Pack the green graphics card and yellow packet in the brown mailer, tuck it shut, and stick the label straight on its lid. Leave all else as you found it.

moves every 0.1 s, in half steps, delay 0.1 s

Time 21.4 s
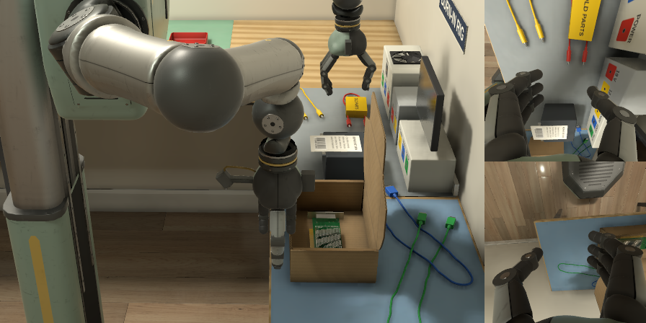C530 R511687510500600500504500600073t500454645i523544647m500544647r477544647e486588447 L563701696505600499600495493071t500545645i523456647m500456647r477456647e493600713

L530512606502502496500e520522488
L526528588
L516548564
L508554526
L500542504
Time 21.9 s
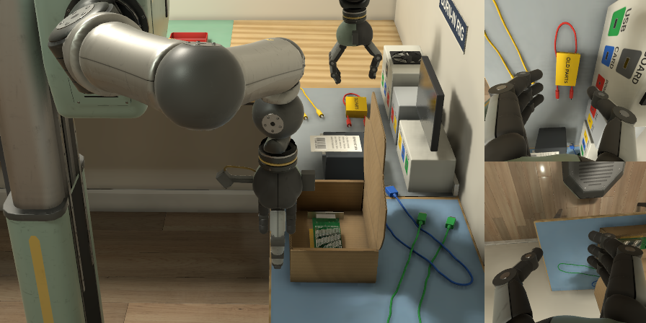C530 R511687510500600500504500600073t500454645i523544647m500544647r477544647e486588447 L571708722506600499599494491071t500545645i523456647m500456647r477456647e499605709

L498516496
hold
hold
L498498498
hold
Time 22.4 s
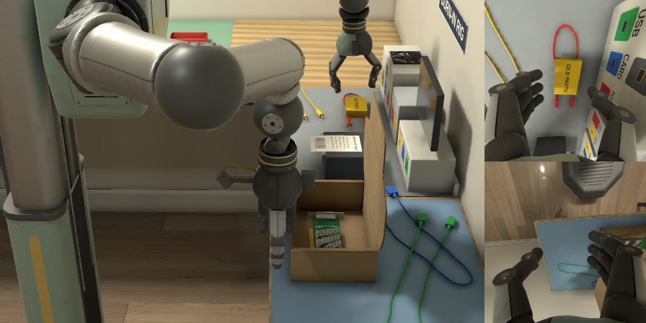C530 R511687510500600500504500600073t500454645i523544647m500544647r477544647e486588447 L571714723507600499599493491071t500545645i523456647m500456647r477456647e500608708

hold
L498498496
hold
L498498496
hold
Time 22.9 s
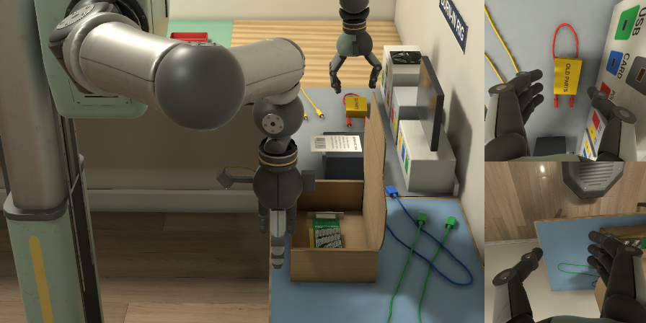C530 R511687510500600500504500600073t500454645i523544647m500544647r477544647e486588447 L572714722507600499599493491071t500545645i523456647m500456647r477456647e500608708

hold
L502516496500502504500
L504534494500502506500
L504544494502500506500
L502546496502500506500
L500544498
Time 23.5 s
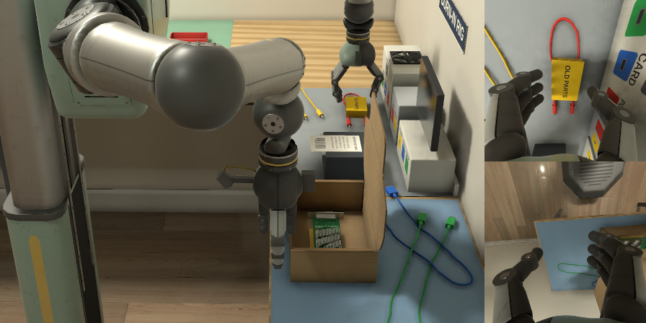C530 R512687510500600500504500600073t500454645i523544647m500544647r477544647e486588447 L573722721502600500600498491071t500545645i523456647m500456647r477456647e506612703

L498536500
L496520500
hold
L498498498
hold
Lt500498500i500502500m500502500r500502500
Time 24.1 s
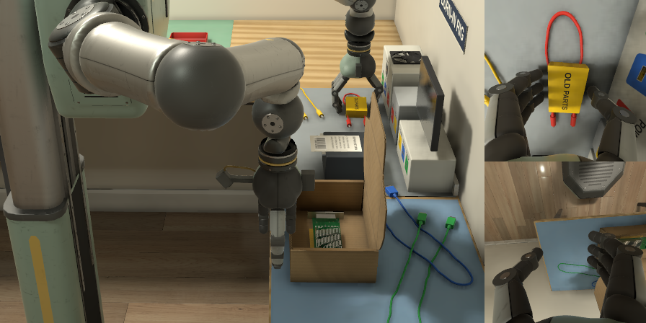C530 R511687510500600500504500600073t500454645i523544647m500544647r477544647e486588447 L573728721502600500600498490071t500545645i523456647m500456647r477456647e509618699

Lt500495500i500505500m500505500r500505500
hold
Lt500495500i500505500m500505500r500505500
Lt500495500i500505500m500505500r500505500
Lt500495500i500505500m500505500r500505500
Lt500495500i500505500m500505500r500505500
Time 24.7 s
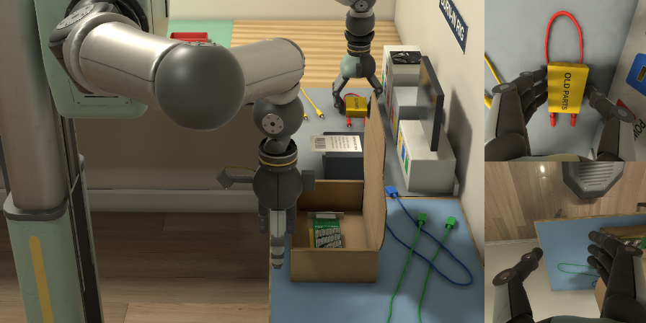C530 R511687510500600500504500600073t500454645i523544647m500544647r477544647e486588447 L573728721502600500600498490060t500540645i523462647m500462647r477462647e509618699

Lt500495500i500505500m500505500r500505500
Lt500495500i500505500m500505500r500505500
Lt500499500i500501500m500501500r500501500
Lt500495499i500502499m500502499r500502499
Lt500490498i500504499m500504499r500504499
Lt500487498i500506499m500505499r500506499
Lt500488498m500505499
Li500507499m500506499r500506499
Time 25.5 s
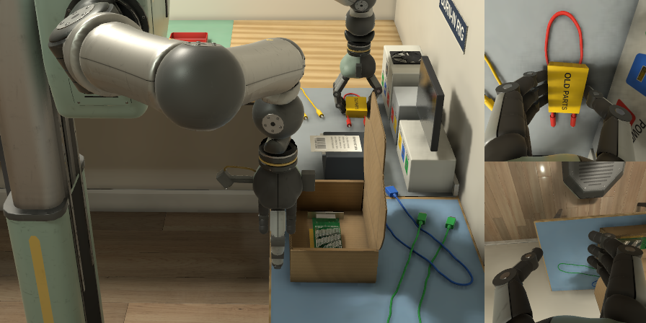C530 R512687510500600500504500600073t500454645i523544647m500544647r477544647e486588447 L573729721502600500600498490050t500535645i523467647m500467647r477467647e509618699

Lm500507499r500507499
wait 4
L496496498
hold
hold
L498496500
hold
Rt500504500i500496500m500496500r500496500 L498484498
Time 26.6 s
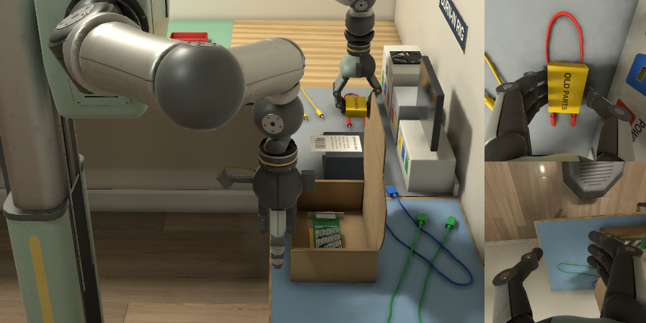C530 R511687510500600500504500600073t500454645i523544647m500544647r477544647e486588447 L573728721502600500600498490050t500535645i523467647m500467647r477467647e509618699

Rt500507500i500493500m500493500r500493500 L496460498
Rt500510500i500490500m500490500r500490500 L496432498
Rt500504500i500498500m500498500r500498500 L496410498
Rt500515498i500493499m500493499r500493499 L492404482
Rt500502500i500498500m500498500r500498500 L480416454500498500500
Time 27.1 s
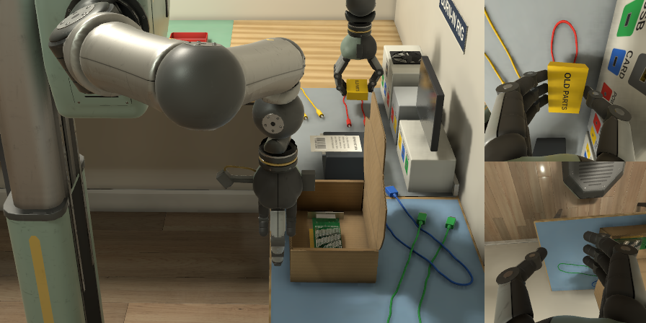C530 R511687510500600500504500600058t500461645i523537647m500537647r477537647e486588447 L573713721502600500600498490050t500535645i523467647m500467647r477467647e506610704

Rt500503500i500495500m500495500r500495500 L470438428
Rt500510499i500494500m500494500r500494500 L460466408500498502500
R498500498500492500500t500500501i500499500m500499500r500499500 L456488400
R502502498500480500500t500505500i500497500m500497500r500497500 L458494398e486492510
R504502498500464500500t500496501i500501500m500501500r500501500 L458494396498498500500e492492504
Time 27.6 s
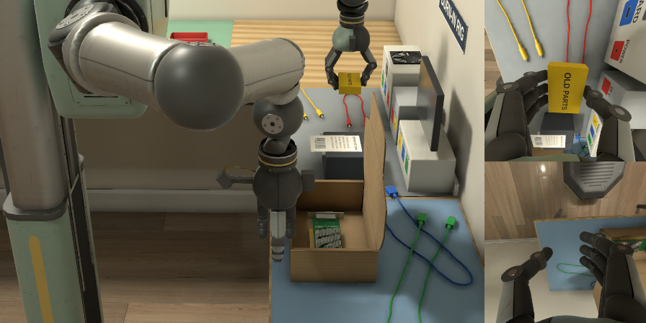C530 R511687510500600500499500600044t500470644i523531646m500531646r477531646e486588447 L564702699501600500600499492050t500535645i523467647m500467647r477467647e496603711

R504502498500452500500 L456494396e500496500
R504502498500446500500 L454496398500498502500e510500494
R506504500500442498500 L456496396500498502500e518498490
R506506500500440498500 L456496400498498502500e524502482
R508502500500438500500 L458492396498498500500e530496478
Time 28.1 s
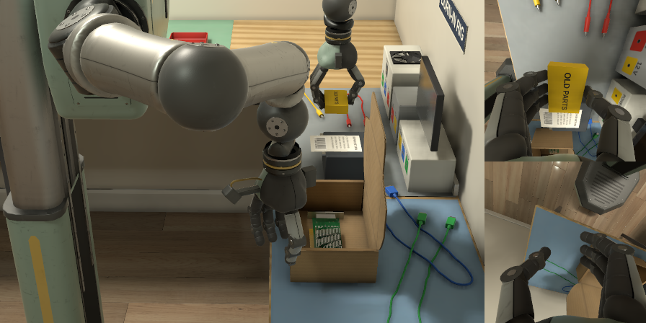C530 R513688510500600500454500589047t500467645i523532646m500532646r477532646e487589448 L552701672501600501600499494050t500535645i523467647m500467647r477467647e496602711

R506504498500440500500 L456496398
R506504500500440500500 L456496396500498502500
R504504500500442500500 L458496400
R506504500500440498500e506496504 L462494394498498500500
R508504498502440498500 L468496394498498500500
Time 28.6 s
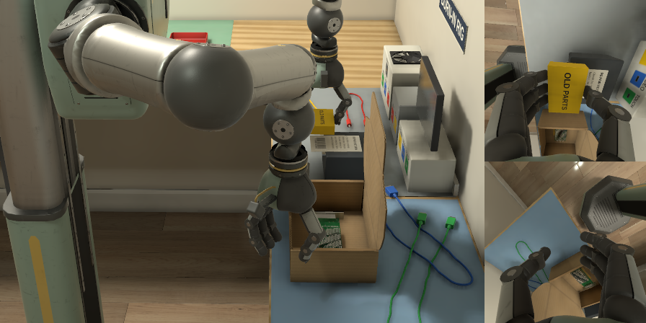C530 R516690510500600500414500550048t500467645i523532646m500532646r477532646e489589448 L541701644500600501600500496050t500535645i523467647m500467647r477467647e506601704

R512504498504440496500 L476498394e564498428
R522506502516456492500 L484500390e568494412
R536508506534482486500e426554450 L492500390e564482402
R544508506546506480500 L496500390e558482394
R544508504548522480500 L496500388
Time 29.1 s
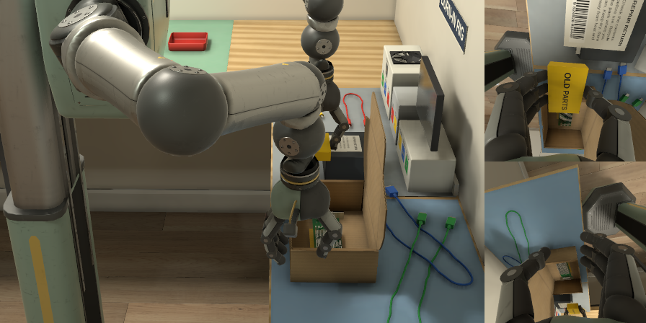C530 R523692511506598518402503517048t500467645i523532646m500532646r477532646e481594443 L537701614500600500600500496050t500535645i523467647m500467647r477467647e523599683

R542506506548530482500 L496498392
R544508510550532482500 L496500394
R544508512548532484500 L498500398
R542508512548532484500 L498500400e518492398
R534506510542528486500 L498502414e510478406
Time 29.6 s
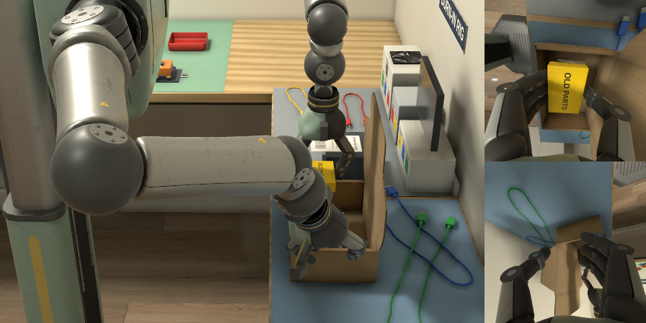C530 R536694514530579553411504545048t500467645i523532646m500532646r477532646e458607435 L536701585500600500600500497050t500535645i523467647m500467647r477467647e533600655

R524504508532522488500e482518498 L498500436e504486428
R516502508520514492500e492516502 L498498460
R506500506510506496500
hold
hold
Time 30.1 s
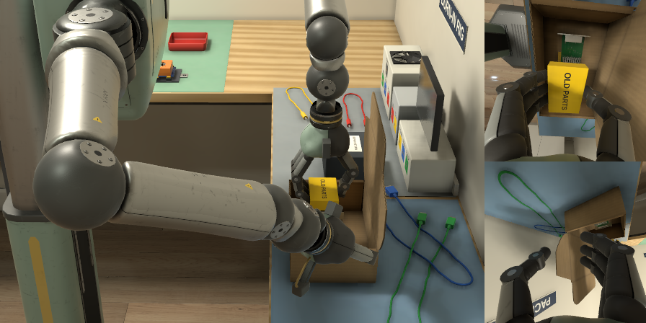C530 R541695515544564563418500557048t500467645i523532646m500532646r477532646e453611434 L536701572500600500600500496050t500535645i523467647m500467647r477467647e535597639

hold
hold
hold
L498500504
hold
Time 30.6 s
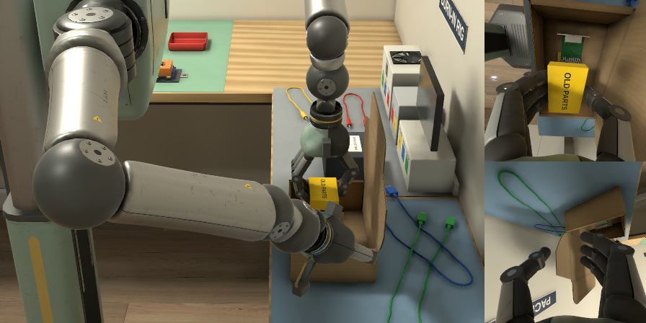C530 R541695515544564563418500557048t500467645i523532646m500532646r477532646e453611434 L536701572500600500600500496050t500535645i523467647m500467647r477467647e535598639

hold
hold
hold
L506518492
L512540484
R498498502 L512558484
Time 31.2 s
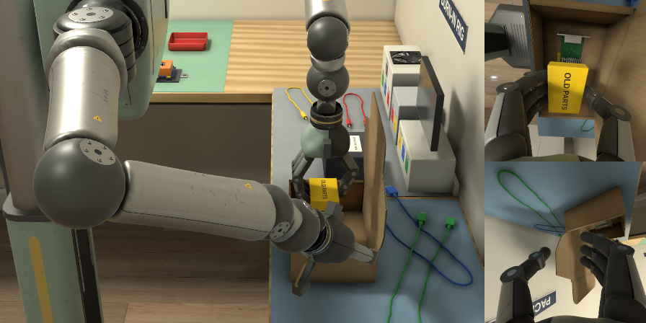C530 R541695515544564563418500557048t500467645i523532646m500532646r477532646e453611434 L537703572500600500600500496050t500535645i523467647m500467647r477467647e535599638

L508566490
L502562498
L498552502
L498540502
L498528502
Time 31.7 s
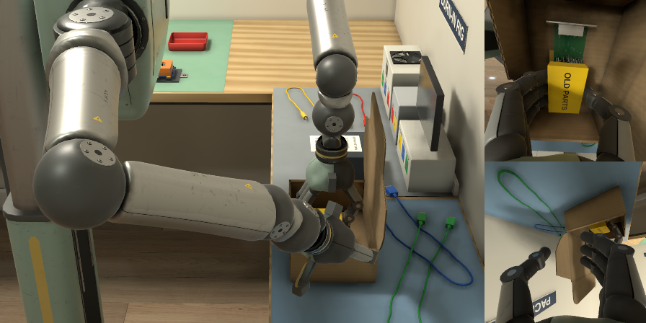C530 R541695515544564563418500557048t500467645i523532646m500532646r477532646e453611434 L539719569500600500600500496050t500535645i523467647m500467647r477467647e535610633

L498514502
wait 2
Lt500491498i500505499m500504499r500505499
Lt500497500i500502500m500502500r500502500
Lt500501500i500499500m500499500r500499500
hold
Lt500501500i500499500m500499500r500499500
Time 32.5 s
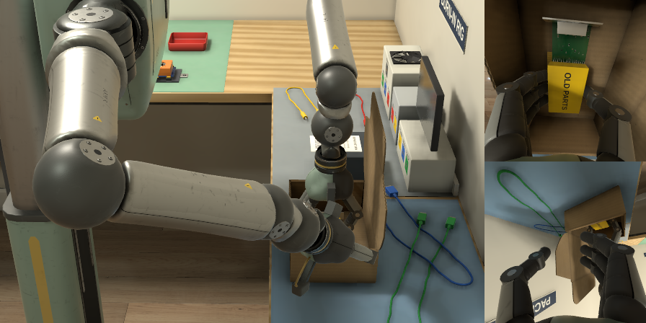C530 R541695515544564563418500557048t500467645i523532646m500532646r477532646e453611434 L539723569500600500600500496053t500537645i523467647m500466647r477466647e535613632

Li500499500m500499500r500499500
Lt500503500i500497500m500497500r500497500
Lt500506500i500494500m500494500r500494500
hold
Lt500503500
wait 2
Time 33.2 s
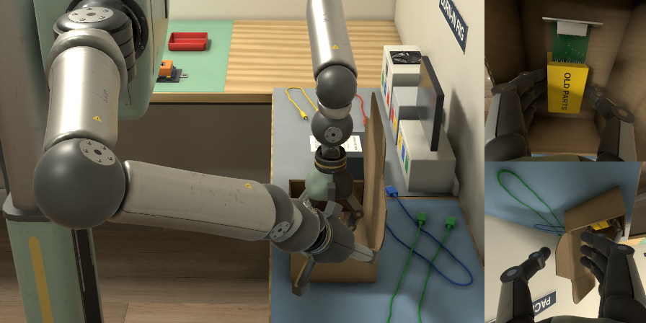C530 R541695515544564563418500557048t500467645i523532646m500532646r477532646e453611434 L539723569500600500600500496064t500542645i523460647m500460647r477460647e535613632

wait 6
L498496502
L498484502
L498466502
L494448502
L490432506498500500500e502452516
L486412522488504496500
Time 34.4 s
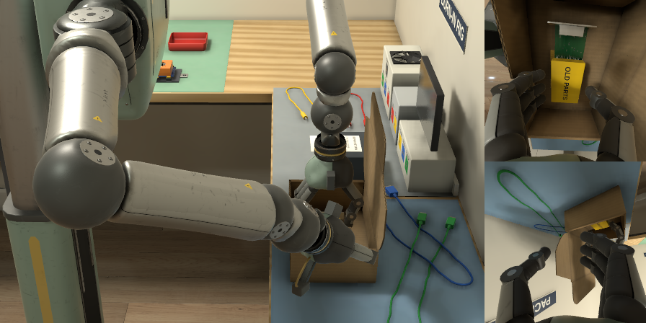C530 R541695515544564563418500557048t500467645i523532646m500532646r477532646e453611434 L539715569500600500600500496064t500542645i523460647m500460647r477460647e535609634

L488400542474508492500
L488418564464510490500e476452660
L492436574458510488500e454472682
L492448574454512486500e430502690
L494452572454512486500
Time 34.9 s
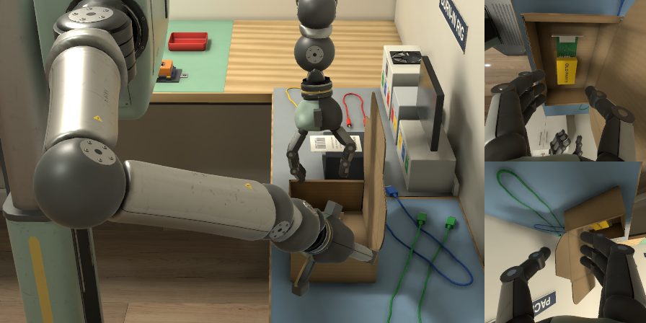C530 R541695515544564563418500557048t500467645i523532646m500532646r477532646e453611434 L536694582508595471599488490064t500542645i523460647m500460647r477460647e530595666

L496456570454512488500
L504456568450514486500
L514454566448514484500
L528454560444516482500
L542458550442518482500
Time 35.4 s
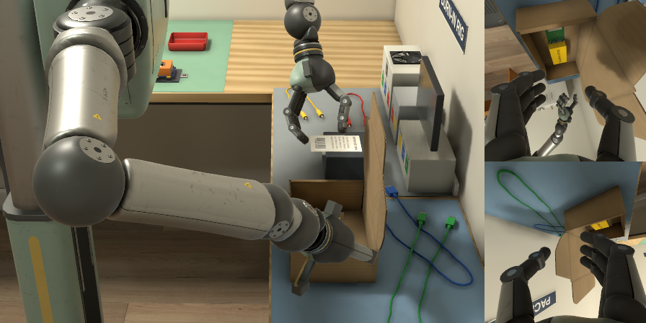C530 R541695516544564563418500557048t500467645i523532646m500532646r477532646e453610434 L538681599514571431594470488064t500542645i523460647m500460647r477460647e497605711

L550462542442518480500
L554466532442518480500
L556470518442518480500
L556474504444518480500
L548482494454514482500
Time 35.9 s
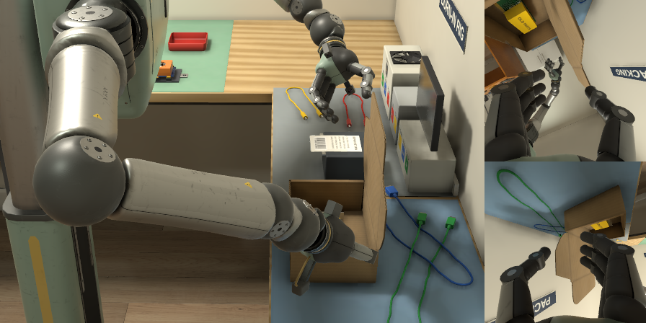C530 R541695516544564563418500557048t500467645i523532646m500532646r477532646e453610434 L552670607508523403585447495064t500542645i523460647m500460647r477460647e485614717

L536488490464510486500
L520492490478506492500e534534472
hold
hold
L498498500500500500500
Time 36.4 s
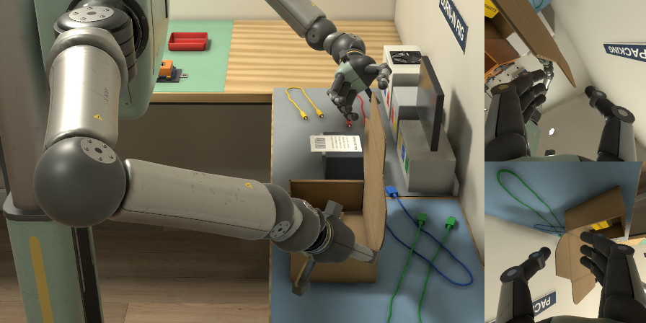C530 R541695515544564563418500557048t500467645i523532646m500532646r477532646e453611434 L559668606502500400580439501064t500542645i523460647m500460647r477460647e494623711

hold
Lt500499500i500501500m500501500r500501500
L498500486t500496500i500504500m500504500r500504500
L496498470t500495500i500505500m500505500r500505500
L494498458t500495500i500505500m500505500r500505500
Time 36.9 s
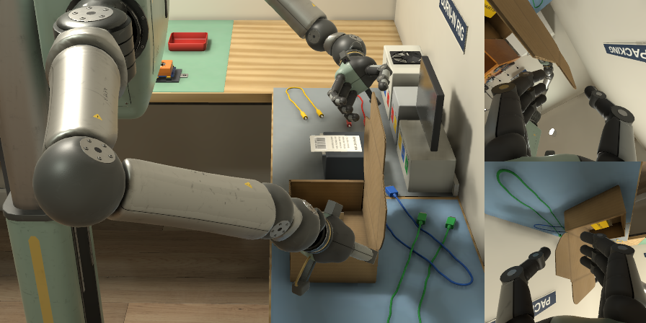C530 R541695516544564563418500557048t500467645i523532646m500532646r477532646e453611434 L559668604502500400580439501061t500540645i523462647m500462647r477462647e495623710

L496498456500498498500t500495500i500505500m500505500r500505500
L494500470500498488500t500498500i500501500m500501500r500501500
L492502486500500476500i500501500
L490506496500500466500t500499500i500501500m500501500r500501500
L490506502500500460500t500495499i500503500m500503500r500503500
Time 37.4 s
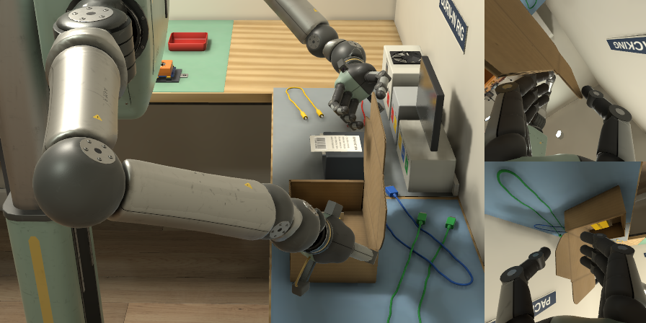C530 R541695515544564563418500557048t500467645i523532646m500532646r477532646e453611434 L558668596502500400572430502053t500536645i523466647m500466647r477466647e498624708

L488506502502500460500t500498500i500502500m500502500r500502500
L484506502502500460500t500496499i500502499m500502499r500502499
L480506502500500458500t500499500i500500499m500501500r500501500e502494500
L476506502500500460500m500499500e500490504
L474506502502500460500i500499500m500499500r500499500
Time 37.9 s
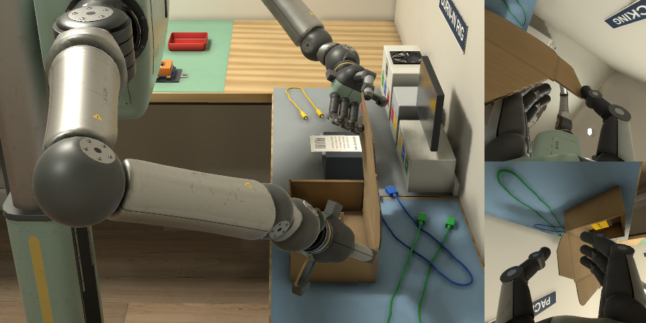C530 R541695515544564563418500557048t500467645i523532646m500532646r477532646e453611434 L554670596502500400541409501048t500534645i523468646m500468646r477468646e498623708

L472508504502500460500i500500501
L474510502500500458500t500499500
L476512502500500458500
L480514502502500458500i500501500
L482514502502498458500
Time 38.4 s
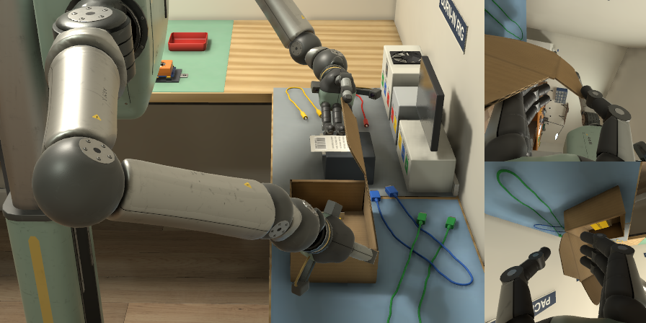C530 R541695515544564563418500557048t500467645i523532646m500532646r477532646e453611434 L548673597502500400505400501050t500535645i523468647m500468646r477468646e497622709

L484518502502498458500
L486526504502500458500
L492534504502500466500t500497499
L498546502502500476500
L506552500502500498500t500498499i500496499e520526478
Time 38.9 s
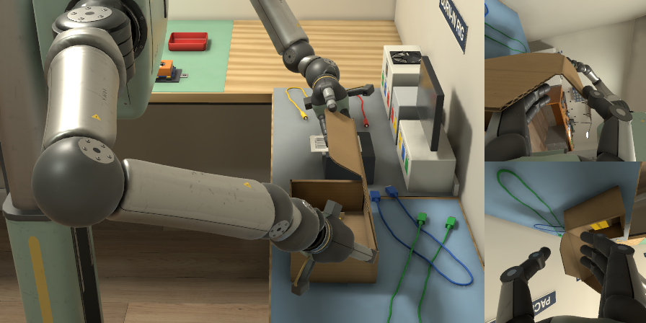C530 R541695515544564563418500557048t500467645i523532646m500532646r477532646e453611434 L544679597502499400471404500053t500538645i523470647m500468646r477468646e497624709

L516552500500500520500t500494499i500502499m500502500r500502500e520532476
L522548500500500530500t500488498i500506499m500504499r500504499e516536476
L522542500500498532500t500484498i500508499m500505499r500505499e512534478
L516528502500498522500e508522484
Lm500503500r500503500e504512492
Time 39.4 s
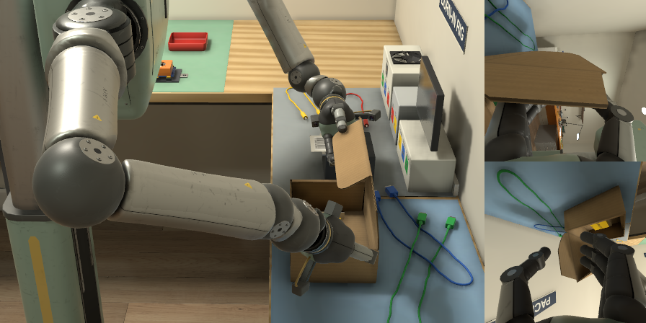C530 R541695515544564563418500557048t500467645i523532646m500532646r477532646e453611434 L549691596503499400489401500048t500537645i523474645m500471646r477471646e501632703

Lt500497500i500493501m500496501r500496501
hold
L498498502500500500500i500493501
L498498500t500498500
Lt500497500
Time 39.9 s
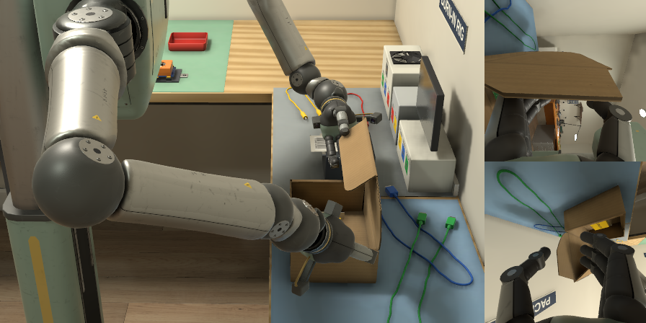C530 R541695515544564563418500557048t500467645i523532646m500532646r477532646e453611434 L549691597503499400489401500050t500536645i523469646m500468646r477468646e501633702

R498500500 Lt500496500
hold
Lt500495500
R498498502 L500504500500500504500
L500504500502500508500t500494499
L488486500502500514500
L476460500500500522500t500493499
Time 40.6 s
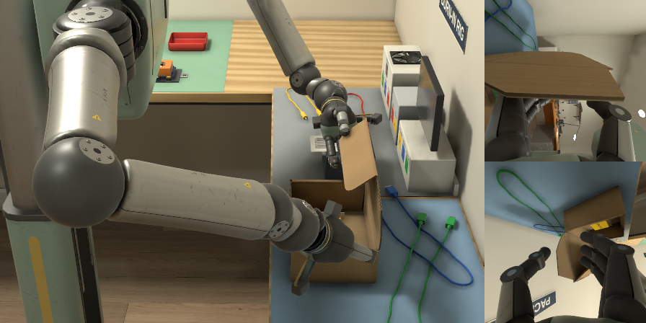C530 R541695516544564563418500557048t500467645i523532646m500532646r477532646e453611434 L550691597503499400491400500051t500536645i523468646m500468646r477468646e501633702

L478438508500500534500
L488430522500500542500
L496446548498502532500
L500472570498500516500t500500499
R500498502 L506494572494490522500t500503500
